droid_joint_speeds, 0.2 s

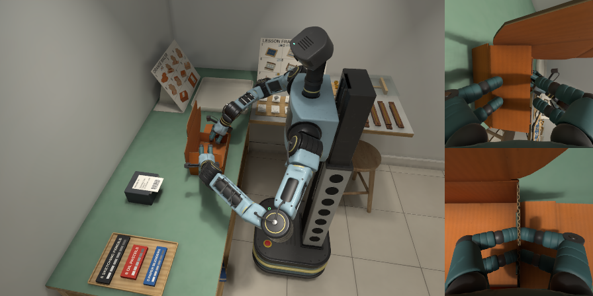R joints 42 40 -63 120 28 -87 155, 475 -117 22, 50 2 -87, 3 -100 0, 0, tips 19 -6 106, 19 6 105, -19 6 106, -19 -6 106. L joints 23 63 -35 118 103 -42 126, 463 114 122, 31 -83 -47, 1 -49 87, 43, tips 19 29 113, 19 -30 114, -19 -33 116, -19 29 114. Torso joints 626. Base. Camera 212 992 1027, 14 -72 -68, -99 -16 -3

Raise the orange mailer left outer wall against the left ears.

[0.00, 0.00, 0.00, 0.00, 0.00, 0.00, 0.00, 1.00, 0.000, 0.000, 0.000, 0.000, 0.000, 0.000, 0.000, 0.000, 0.000, 0.000, 0.000, 0.000, 0.22, -0.11, -0.29, 0.17, -0.96, 0.12, 0.83, 0.80, 0.000, -0.043, -0.019, 0.000, 0.061, -0.025, 0.000, 0.079, -0.036, 0.000, -0.060, -0.030, 0.000, 0.000, 0.000, 0.00]
